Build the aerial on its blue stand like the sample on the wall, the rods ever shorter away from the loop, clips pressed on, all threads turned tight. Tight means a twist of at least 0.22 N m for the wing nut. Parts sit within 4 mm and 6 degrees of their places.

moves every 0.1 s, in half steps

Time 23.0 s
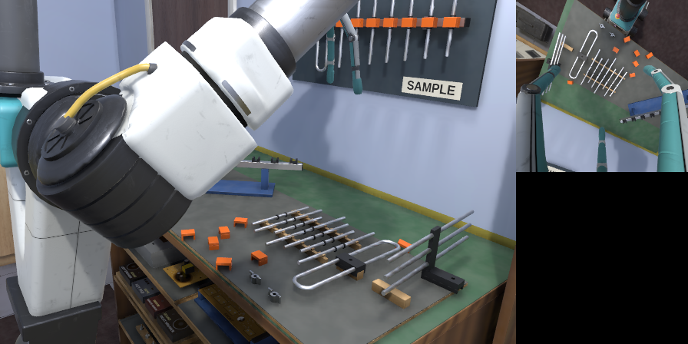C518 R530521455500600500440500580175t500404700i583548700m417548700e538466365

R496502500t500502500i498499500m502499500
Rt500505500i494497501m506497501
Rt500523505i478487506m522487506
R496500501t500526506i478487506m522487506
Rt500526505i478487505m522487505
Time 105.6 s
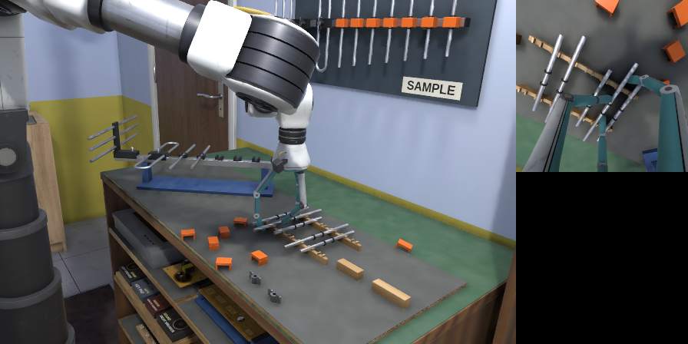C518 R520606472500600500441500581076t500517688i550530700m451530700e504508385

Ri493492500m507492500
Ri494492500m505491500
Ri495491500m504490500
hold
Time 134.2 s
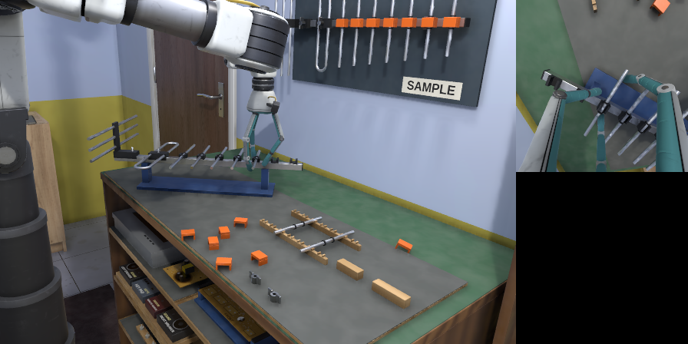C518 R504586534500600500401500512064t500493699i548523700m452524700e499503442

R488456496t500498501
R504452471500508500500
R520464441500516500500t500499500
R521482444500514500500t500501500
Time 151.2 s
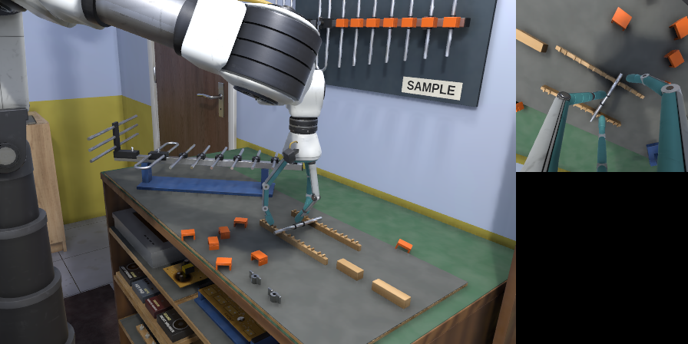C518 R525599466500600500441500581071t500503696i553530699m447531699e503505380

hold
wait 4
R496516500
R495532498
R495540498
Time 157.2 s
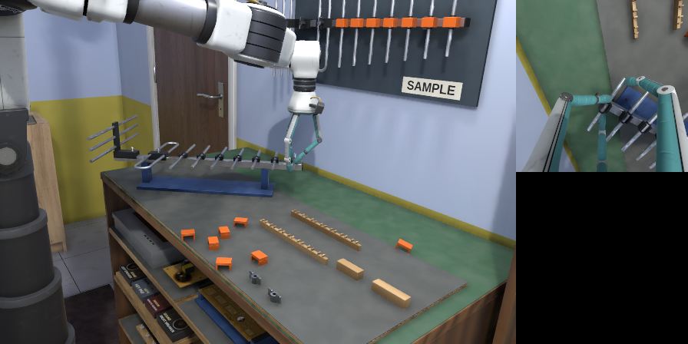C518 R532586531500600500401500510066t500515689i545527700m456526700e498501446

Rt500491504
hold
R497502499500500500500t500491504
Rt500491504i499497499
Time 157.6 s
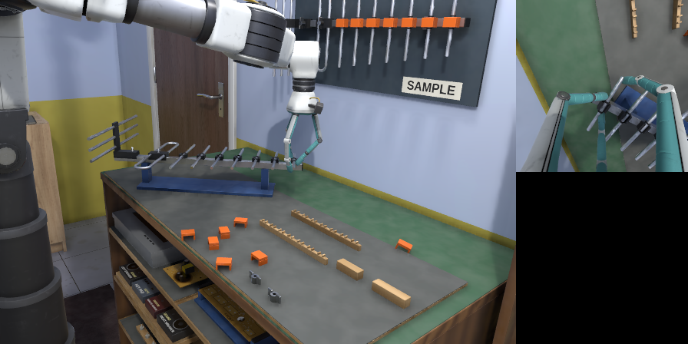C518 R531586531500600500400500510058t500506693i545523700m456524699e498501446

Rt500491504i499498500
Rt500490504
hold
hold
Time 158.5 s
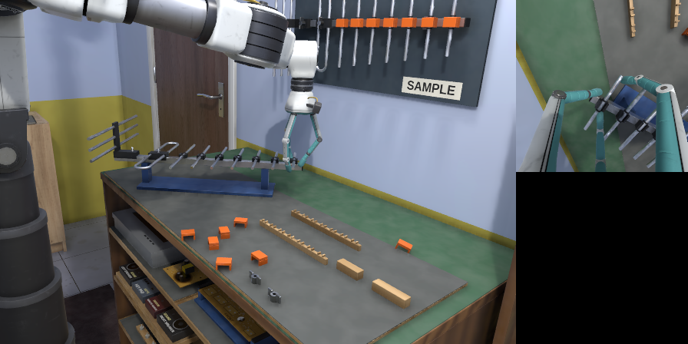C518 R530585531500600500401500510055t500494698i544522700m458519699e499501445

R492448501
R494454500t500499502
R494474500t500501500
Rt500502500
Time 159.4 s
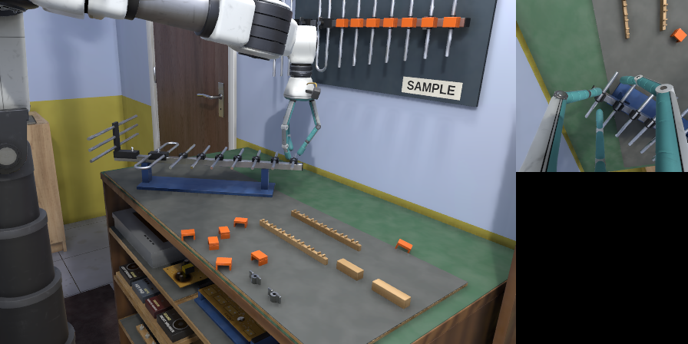C518 R529577532500600500401500510054t500493700i544521700m459517699e500497444

hold
hold
Rt500497499i490498500m508502501
Ri493500501m506503502
Rt500497499i494500501m505502502
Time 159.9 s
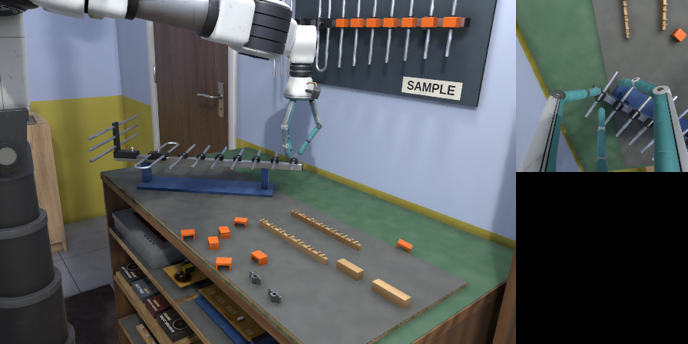C518 R529577532500600500401500510049t500490699i537521700m465520700e500497444

Rt500495500i495498501m505498501
Rt500495500i495497500m506497500
Rt500494500i494497500m506497500
Rt500494500i494497500m506497500
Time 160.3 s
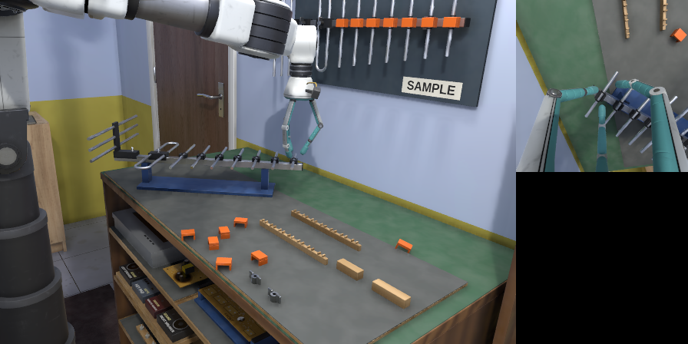C518 R529577532500600500401500510044t500484699i531518701m471517701e500497444

Rt500493500i495497500m506497500
Rt500493501i495497500m506497500
Rt500493501i495497500m506497500
Rt500492501i495497500m505496500
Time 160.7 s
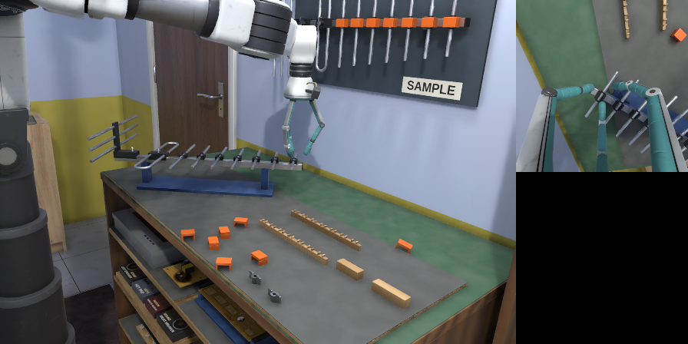C518 R529577532500600500401500510040t500475700i525514701m478513701e500497444

Rt500493500i495497500m506496500
Rt500494500i495497500m506496499
Rt500494500i494496499m506497499
Rt500493500i495497500m506497499
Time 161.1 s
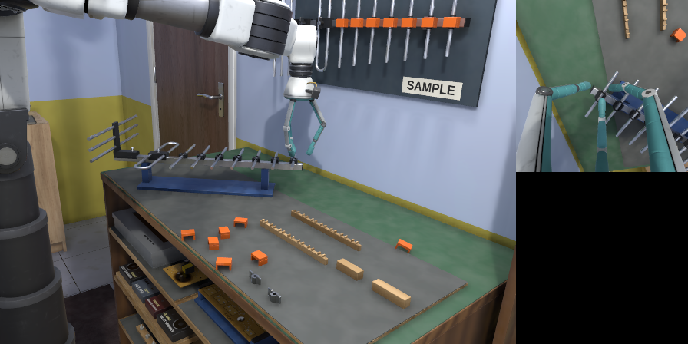C518 R529577532500600500401500510035t500466700i518510700m485508700e500497444

Rt500493500i495497500m506497500
Rt500493500i495497500
Rt500495500i494497499
Ri495497499
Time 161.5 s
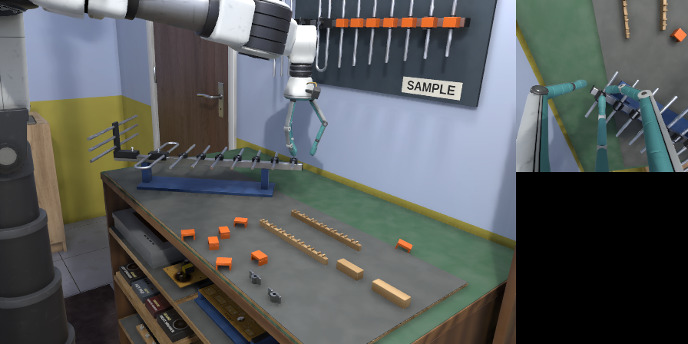C518 R529577532500600500401500510032t500458700i512507700m490506700e500497444

hold
hold
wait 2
R495476498
R490458491
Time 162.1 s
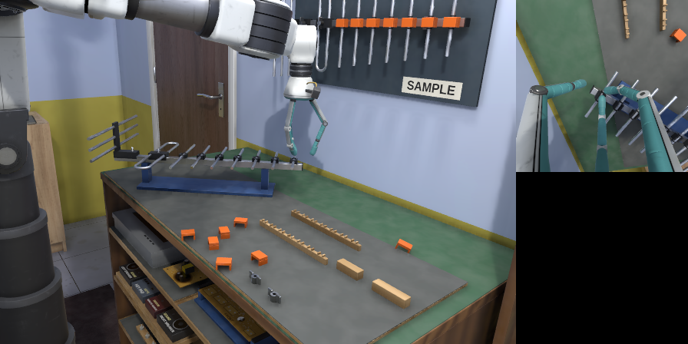C518 R529576532500600500401500510030t500458700i510506699m490506700e500497444

R469466465
R445496436500502500500
R430526416500504500500
R425538409e523524401
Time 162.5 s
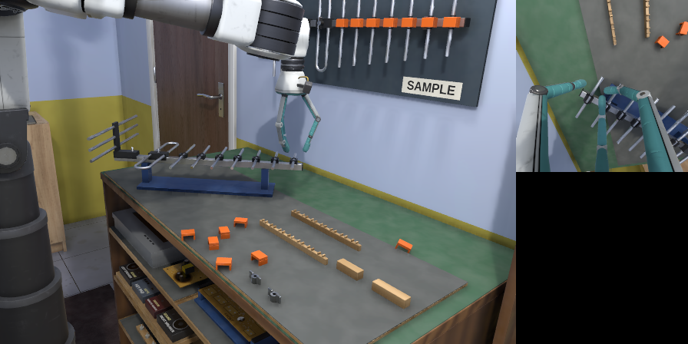C518 R523572525501600500401501511030t500458700i509505699m490506700e505497431

R425548409498504501500e517522405
R424550412
R425556413499504503500
R426556415
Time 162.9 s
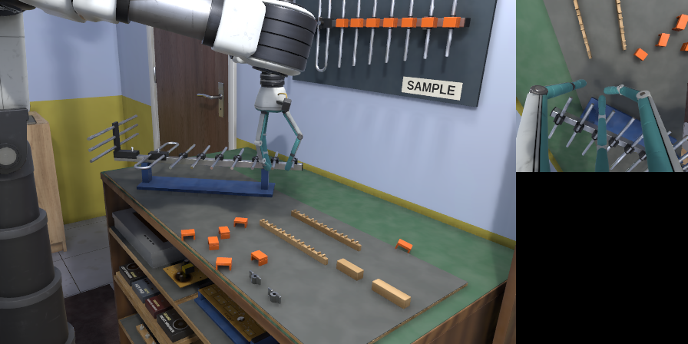C518 R509582506501600500401501513030t500458700i509505699m490506700e507502415

R427558413499504503500
R428558415
R428556416498504501500
R433554423
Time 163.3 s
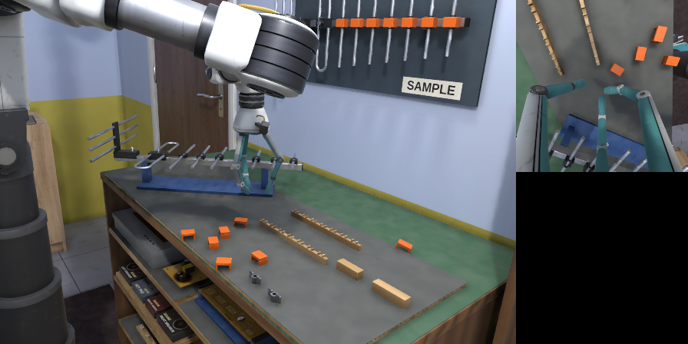C518 R496592491500600500401500515030t500458700i509505699m490506700e506508401

R445544436
R460532453500502500500
R475518473
hold
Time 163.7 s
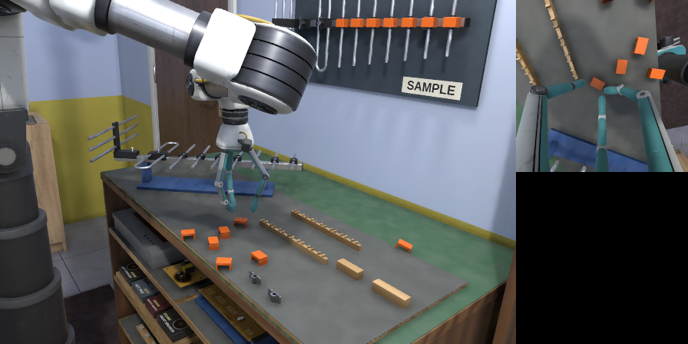C518 R489598481500600500401500517030t500458700i510505699m490506700e504511393

hold
hold
hold
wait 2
R496518500
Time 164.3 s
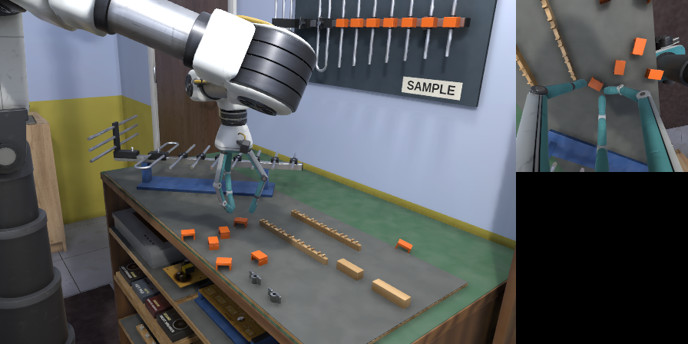C518 R488598481500600500401500517030t500458700i509505699m490506700e504511393

R496532500
R496540500500502500500
R496536500
R496524500
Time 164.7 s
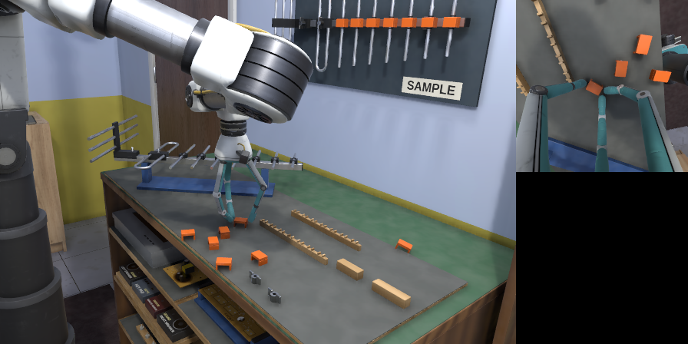C518 R488605481500600500402500518030t500458700i509505699m490506700e503514393

R497512499
hold
hold
hold
Rt500513500i493496499m507496498
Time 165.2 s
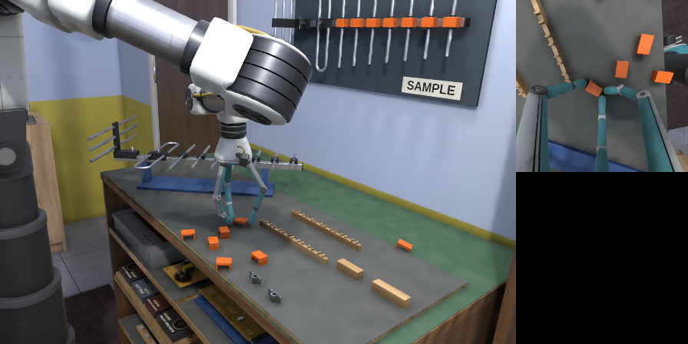C518 R488605481500600500402500518030t500458700i509505699m490506700e503515393

Rt500515500
Ri495497499
Rt500515498i494495497m506495497
Rt500520496i492492495m508491495
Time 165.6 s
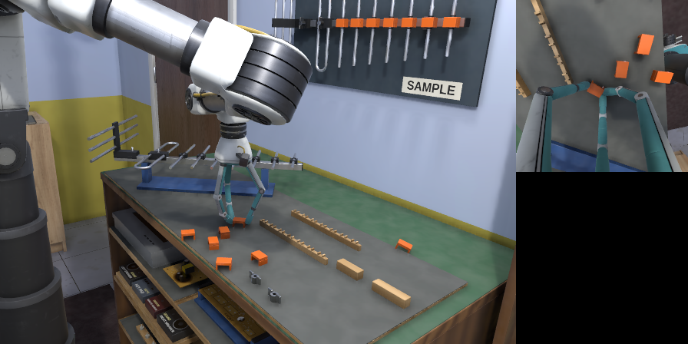C518 R488605481500600500402500518020t500467701i506505700m494506699e503515393

Rt500522495i490489493m511488493
Rt500524494i488485492m512484492
Ri487481491m514481491
Ri487479491m513479491
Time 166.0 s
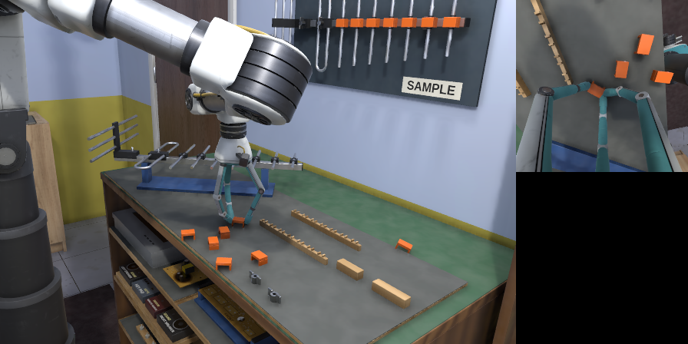C518 R488605481500600500402500518018t500468700i505505698m495505698e503515393

hold
hold
R496478501e508480499
R495452509e512472502
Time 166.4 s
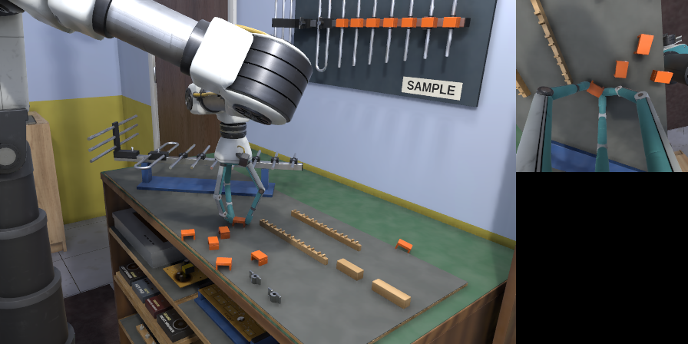C518 R488605481500600500402500518018t500467701i505504698m495504698e503514393

R490430534500498500500
R479424562
R474426586498496501500
R470428598
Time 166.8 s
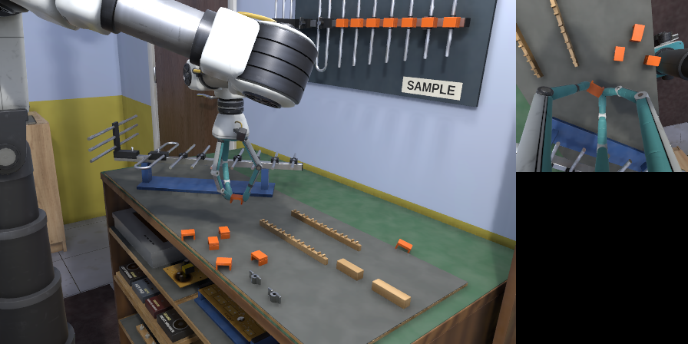C518 R485592490500600500401500517018t500467701i505504698m495504698e505510402

R469432602
R468434605500496500500
R467444608
R467456612502496499500
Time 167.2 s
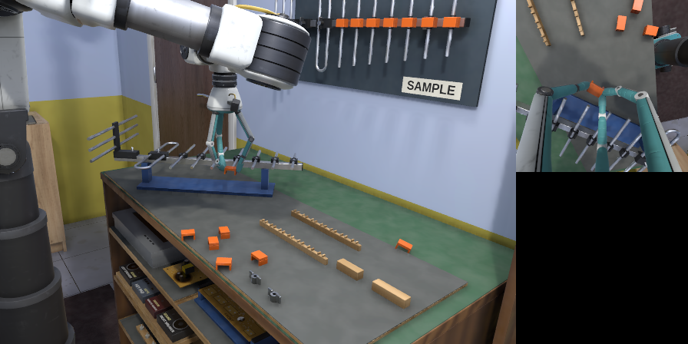C518 R480580509500600500401500514018t500467701i505504698m495504698e505506421

R464474615
R463488618502496499500e467488612
R463498618
R466502610501496497500
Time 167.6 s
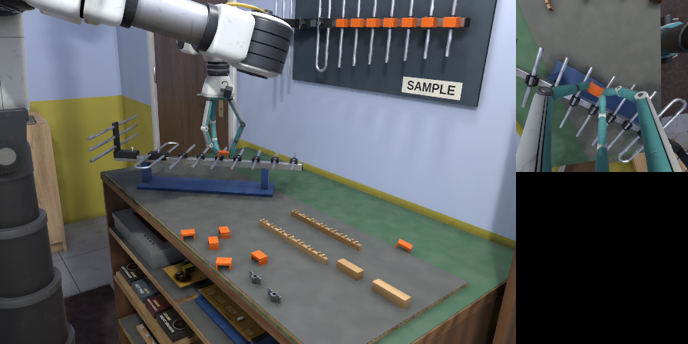C518 R474576530499600500401500512018t500467701i505504698m495504698e499504442

R472504588
R480504564
R488502535502498499500
hold
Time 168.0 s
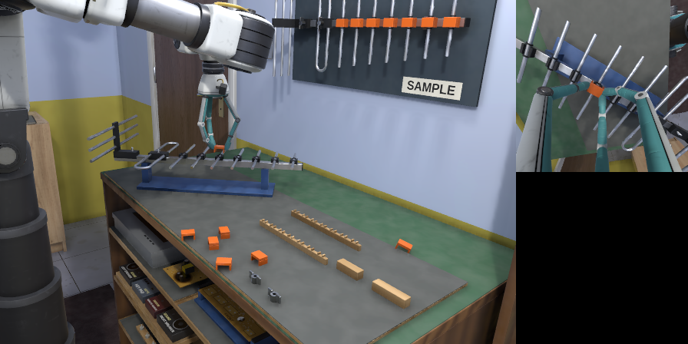C518 R471577542500600499401500511018t500467701i505504698m495504698e493504454

hold
hold
hold
hold
hold
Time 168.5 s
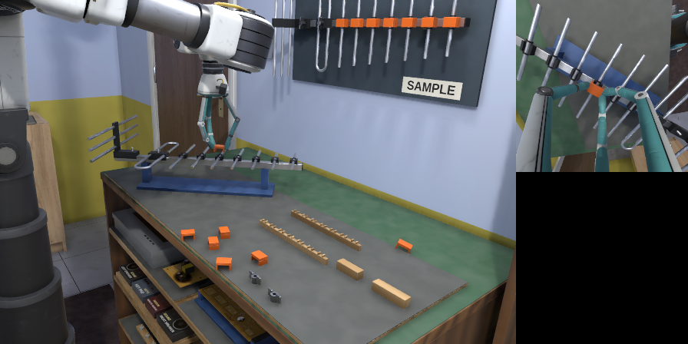C518 R471577543500600500401500510018t500467701i505504698m495504698e493504454

R496512501499502498500
R495522504
R493530505499500496500
R495530504
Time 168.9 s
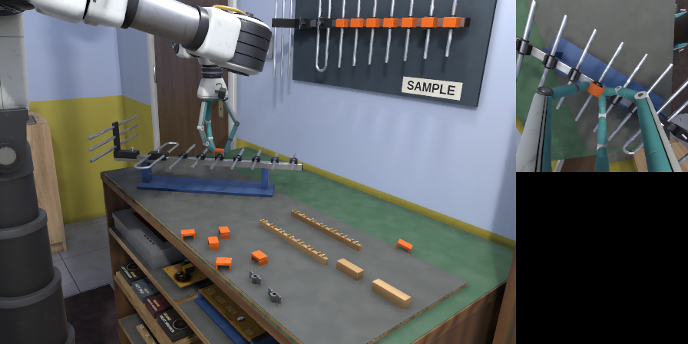C518 R470580544501600499401502511018t500467701i505504698m495504698e492505455

R496530501
R498528501
R497524499
R497526499
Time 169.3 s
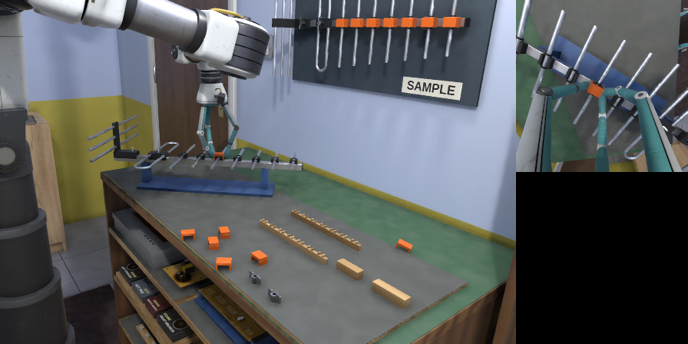C518 R470583544503600500401502511017t500466701i505503698m496503698e491507455

hold
hold
R499512498t500510499i497498500m502498500
R499504498t500516497i496497500m503497500
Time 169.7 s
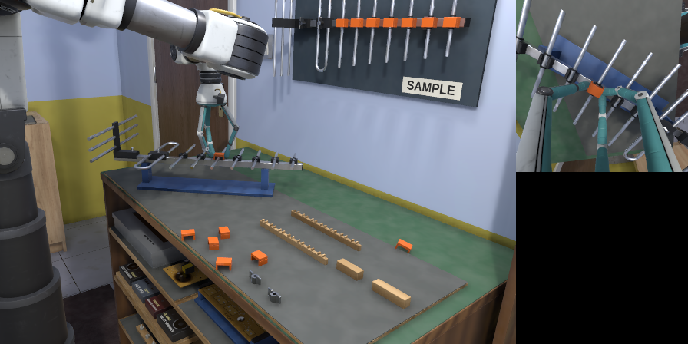C518 R470583544503600500401503511018t500466701i505503698m496504698e491507455

R499500498t500522496i494495500m504495500
R496496500t500523495i492491498m507491498
R494496500501500502500t500524494i490487496m509486496
Ri488482492m511482493
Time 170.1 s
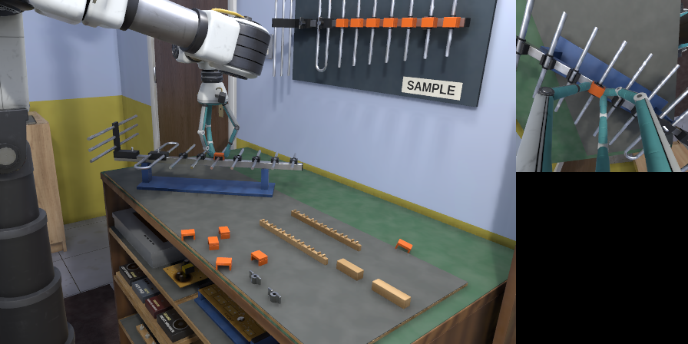C518 R471583544502600500401502511018t500469700i505506700m495506700e491507455

hold
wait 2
Rt500485500i503502500m497502500
R496500500t500483500i504503500m496503500
Rt500482500i506504500m494504500
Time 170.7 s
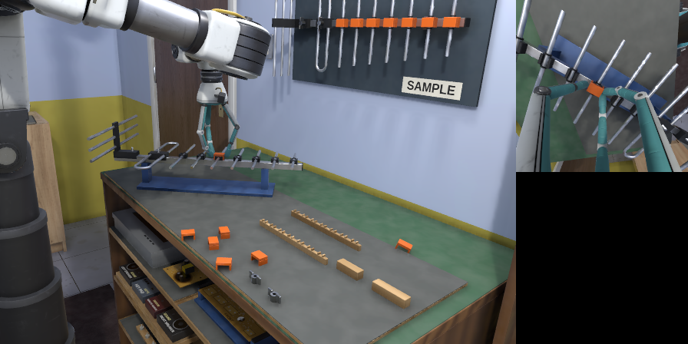C518 R470582544502600500401502511027t500458701i506505700m493505700e491507455

Rt500490499i504503500
Rt500502499i501500500m499499500
Rt500507500i499498500m501498500
Rt500508500
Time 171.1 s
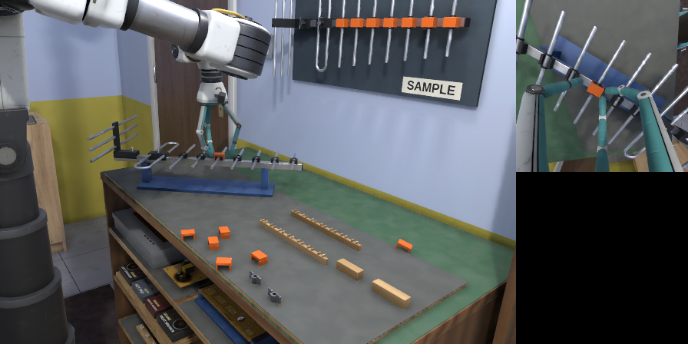C518 R470582544502600500401502511037t500451700i510508700m490507700e491507455

Ri500498500m501499500
hold
hold
R497478499500502500500
R498456490500504500500
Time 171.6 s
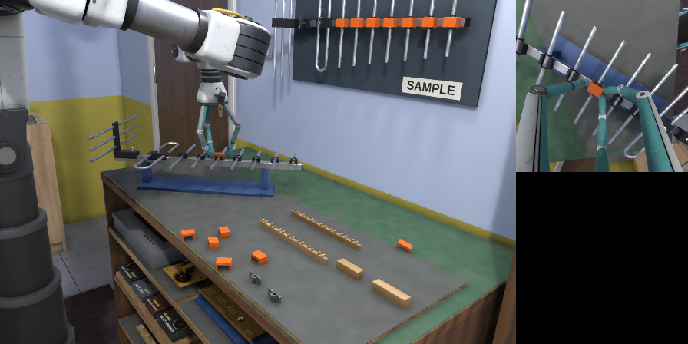C518 R470582544502600500401502511031t500457700i509506700m491506700e491507455

R503456464500518500500e526480468
R509474434500530500500e536488445
R513494413500540500500e539504424
R515504406500544500500
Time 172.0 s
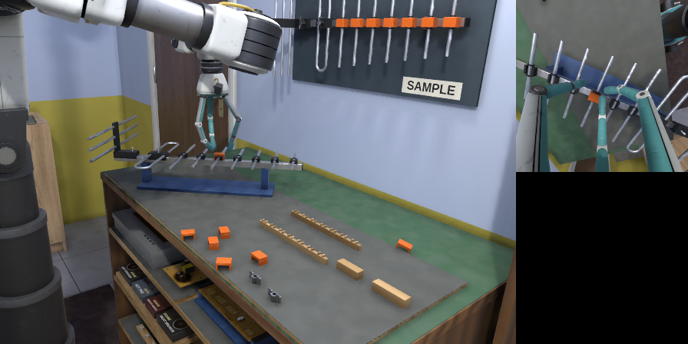C518 R472576534502600500404502526031t500457700i510505700m491506700e497504446

R514512404499546503500t500501500
R513516407498544501500
R513522407498544501500
R513526407500544500500
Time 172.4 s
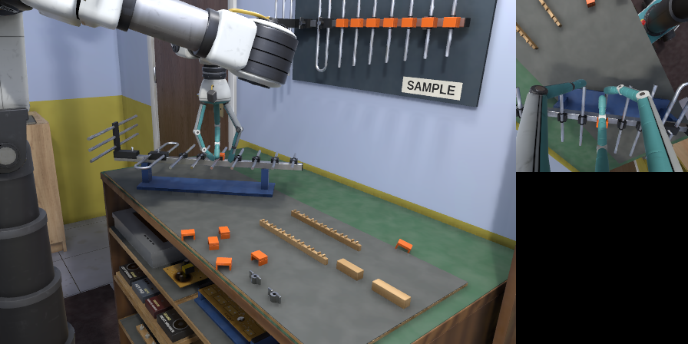C518 R475578517501600500415501552030t500458700i510505700m491506700e502508430

R513534407500544500500
R513540407500544500500
R513544407498544501500
R513546407499544503500
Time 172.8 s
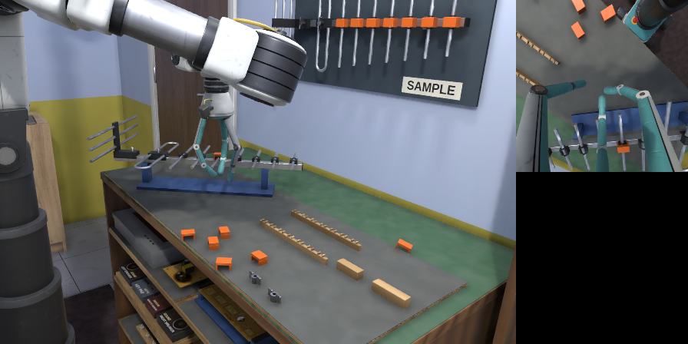C518 R477584502501600500430501571030t500458700i510505700m491506700e504513413

R513546407499544503500
R513546407500546500500
R513546407500544500500
R512544409500542500500e488500404
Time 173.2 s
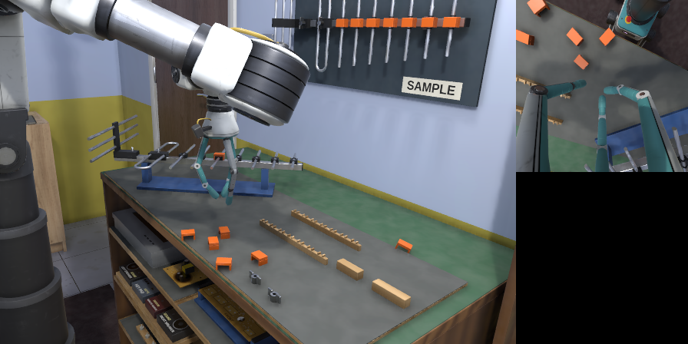C518 R480593483500600500455500589030t500458700i510505700m491506700e502516395

R510538423500536500500
R507528441498528501500
R505516468498516501500
R499508487
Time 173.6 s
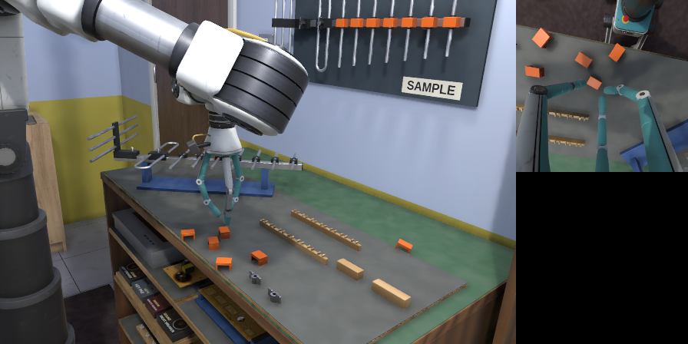C518 R482598472500600500472500596030t500458700i510505700m491506700e500516383

hold
hold
hold
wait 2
R497516499
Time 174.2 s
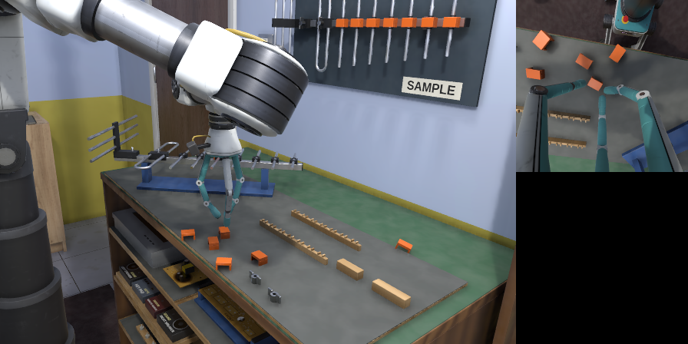C518 R482598471500600500473500596030t500458700i510505700m491506700e500516383

R496532500502502499500
R495540498
R495536498
R497524499499500498500
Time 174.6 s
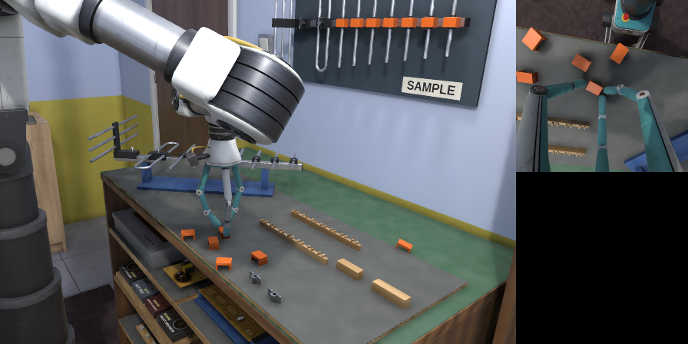C518 R482605471500600500474500597030t500458700i510505700m491506700e499518382

hold
hold
hold
Rt500513500i493496498m506496498
Rt500516500
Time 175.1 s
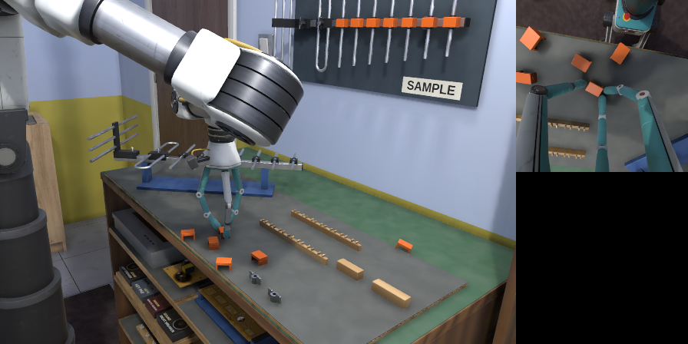C518 R482605471500600500474500596026t500461700i508505699m492505700e499519383

hold
Rt500514499i494495498m505495498
Rt500520496i492491496m508492496
Rt500523495i489488495m510488495
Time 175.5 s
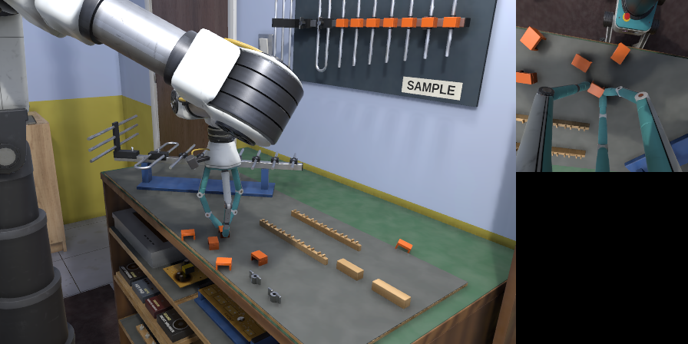C518 R482605471500600500474500596020t500468701i505506699m494506699e499519383

Rt500524494i488484492m513484493
Rt500524494i486480491m513481492
Ri487478490m513478491
hold
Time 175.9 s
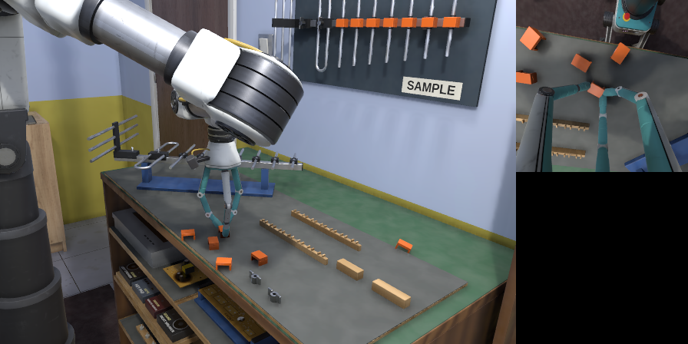C518 R482605471500600500474500596018t500468701i505505699m495505699e499519383

hold
R496478501
R497454508500496500500
R499436535500484500500
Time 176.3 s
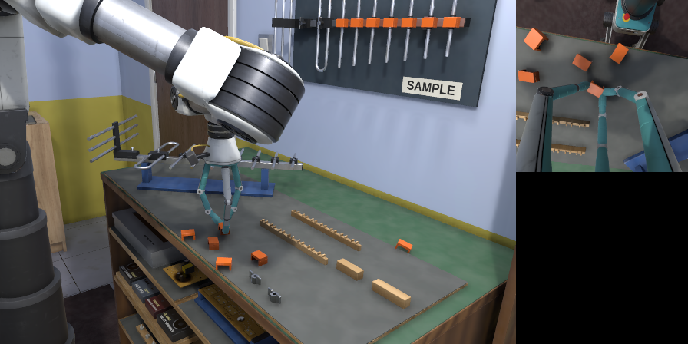C518 R482602471500600500473500596018t500467701i505504699m495504699e499518383

R500434560500472500500
R499440584500462500500
R499446591498458501500
R498450593498456501500
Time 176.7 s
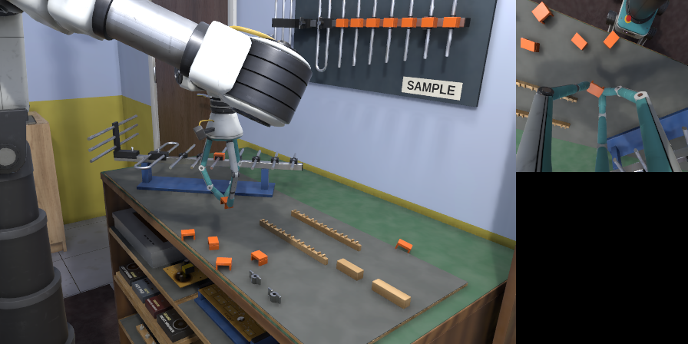C518 R483591484500600500454500589018t500467701i505504699m495504699e503515395

R500452592500454500500e515470587
R500452592502454499500
R500454592502456499500
R500458592500456500500
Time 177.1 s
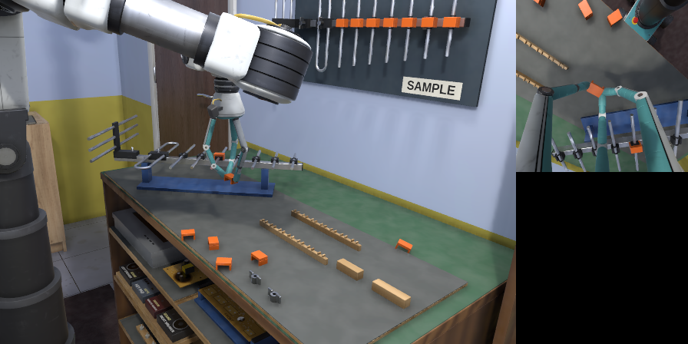C518 R483582501500600500431500572018t500467701i505504699m495504699e505510412

R500464592500456500500
R500472592502456499500
R500482592501456497500
R500492592501456497500
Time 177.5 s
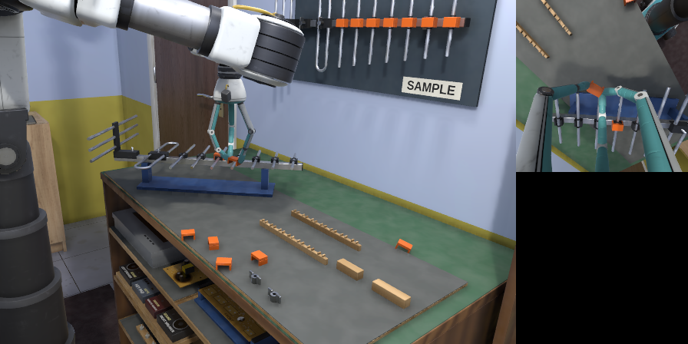C518 R484577515500600500416500554018t500467701i505504699m495504699e503506428

R500498592501454497500
R498502593502454499500
R499502591502456499500
R498502578502464499500
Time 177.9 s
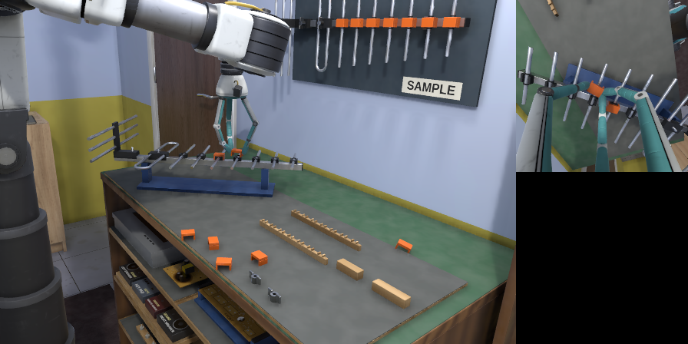C518 R484576532500600500404500528018t500467701i505504699m495504699e498504444

R498502561502472499500
R499502535502482499500
hold
R499500503
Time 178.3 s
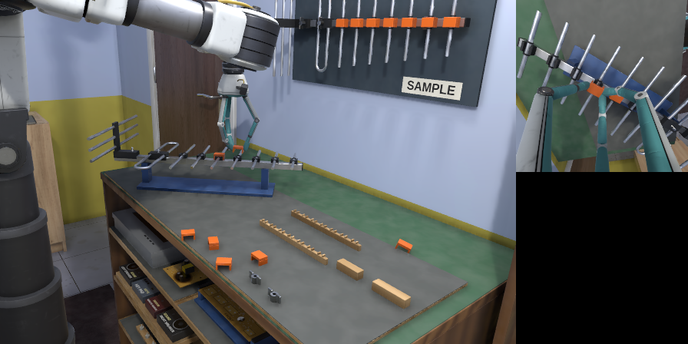C518 R484577542500600500401500511018t500467701i505504699m495504699e495503450

hold
hold
hold
hold
R494512500499500498500
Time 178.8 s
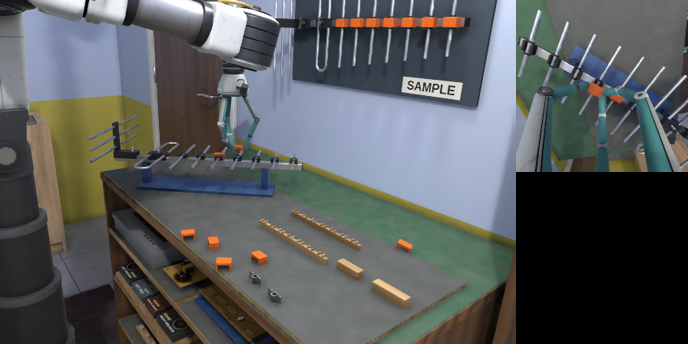C518 R484576542500600501401500511018t500467701i505504699m495504699e495503450

R492524501499498496500
R492530501
R494530500
R496530500
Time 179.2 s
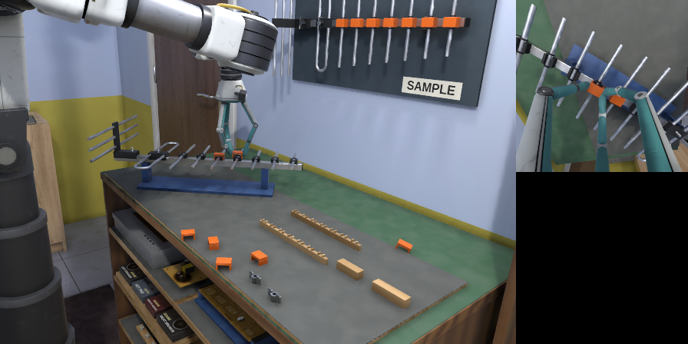C518 R484581542502600500401502510018t500467701i505504699m495504699e494505451

R497528499
R497524499
R497524499
R500524500
